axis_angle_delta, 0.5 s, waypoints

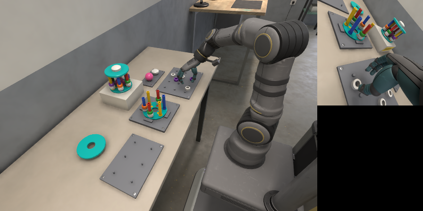R 364 -196 64, 0 0 -100, 88 48 0, 36, tips 13 15 105, 18 63 105, 3 64 106. Base. Camera 163 454 545, 36 -63 -68, -90 -44 -7

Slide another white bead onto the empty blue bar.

position: -0.2 -0.3 -0.9; rotation: -0.86 0.34 -0.37 0.3; gripper: 3.6; thumb: 0.0 0.0 0.0; index: 0.0 0.0 0.0; middle: 0.0 0.0 0.0
base: 0.0 0.0 0.0
